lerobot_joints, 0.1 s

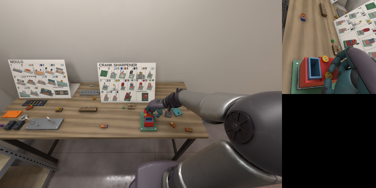R joints 34 4 28 126 51 49 -100, 389 85 871, -3 9 -100, 50 86 6, 6, tips 17 32 106, 18 61 108, 7 45 63, -10 41 57, -22 41 52. Torso joints 528. Base. Head 0 45. Camera 22 154 1416, 71 0 -71, 0 -100 0
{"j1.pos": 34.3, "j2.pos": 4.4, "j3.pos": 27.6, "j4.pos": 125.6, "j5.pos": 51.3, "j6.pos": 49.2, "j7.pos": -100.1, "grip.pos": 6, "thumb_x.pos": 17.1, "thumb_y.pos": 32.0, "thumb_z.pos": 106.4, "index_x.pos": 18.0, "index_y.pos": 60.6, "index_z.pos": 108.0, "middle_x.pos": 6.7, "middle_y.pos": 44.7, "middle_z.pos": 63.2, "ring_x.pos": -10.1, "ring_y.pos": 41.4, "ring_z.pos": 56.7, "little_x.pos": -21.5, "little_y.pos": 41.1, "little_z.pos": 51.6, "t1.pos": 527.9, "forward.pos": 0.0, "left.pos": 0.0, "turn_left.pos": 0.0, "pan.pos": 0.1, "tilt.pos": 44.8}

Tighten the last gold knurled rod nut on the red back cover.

{"j1.pos": 34.3, "j2.pos": 5.6, "j3.pos": 27.6, "j4.pos": 124.7, "j5.pos": 50.3, "j6.pos": 50.9, "j7.pos": -102.2, "grip.pos": 0, "thumb_x.pos": 17.6, "thumb_y.pos": 36.0, "thumb_z.pos": 104.4, "index_x.pos": 18.5, "index_y.pos": 56.1, "index_z.pos": 106.0, "middle_x.pos": 6.7, "middle_y.pos": 44.7, "middle_z.pos": 63.1, "ring_x.pos": -10.4, "ring_y.pos": 41.6, "ring_z.pos": 56.5, "little_x.pos": -21.1, "little_y.pos": 41.0, "little_z.pos": 51.5, "t1.pos": 527.9, "forward.pos": 0.0, "left.pos": 0.1, "turn_left.pos": 0.0, "pan.pos": 0.1, "tilt.pos": 44.8}
